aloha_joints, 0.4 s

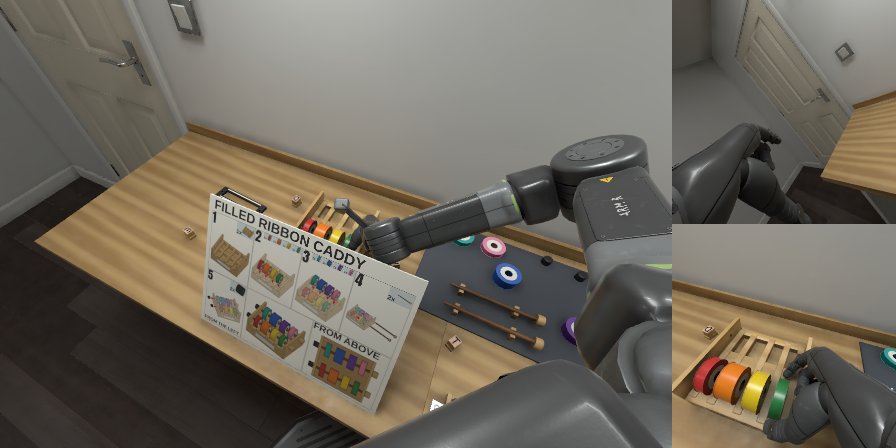R joints 75 49 -115 111 19 -63 152, 469 -214 67, 29 39 -88, 67 -74 -10, 42, tips 15 8 124, 15 86 125, 7 44 69, -10 40 61, -21 39 55. L joints -6 48 40 115 62 -58 -5, 439 500 335, 57 0 -82, -82 0 -57, 72, tips 15 12 123, 15 -105 124, 6 -44 74, -10 -40 66, -22 -39 60. Torso joints 383. Base. Head -20 50. Camera 63 -25 670, 60 -22 -77, -34 -94 0
[-0.111, 0.843, 0.691, 2.007, 1.076, -1.005, -0.085, 0.75, 0.015, 0.012, 0.123, 0.015, -0.105, 0.124, 0.006, -0.044, 0.074, -0.010, -0.040, 0.066, -0.022, -0.039, 0.060, 1.314, 0.858, -2.014, 1.933, 0.340, -1.107, 2.648, 0.44, 0.015, 0.008, 0.124, 0.015, 0.086, 0.125, 0.007, 0.044, 0.069, -0.010, 0.040, 0.061, -0.021, 0.039, 0.055, 0.383, 0.000, 0.000, 0.000, -0.351, 0.873]

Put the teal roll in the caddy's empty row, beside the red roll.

[-0.111, 0.843, 0.691, 2.008, 1.076, -1.005, -0.085, 0.75, 0.015, 0.012, 0.123, 0.015, -0.106, 0.124, 0.006, -0.044, 0.074, -0.010, -0.040, 0.066, -0.021, -0.039, 0.060, 1.347, 0.889, -2.000, 1.962, 0.399, -1.091, 2.613, 0.44, 0.015, 0.008, 0.124, 0.015, 0.086, 0.125, 0.007, 0.044, 0.074, -0.010, 0.040, 0.065, -0.022, 0.040, 0.058, 0.383, 0.000, 0.000, 0.000, -0.350, 0.872]
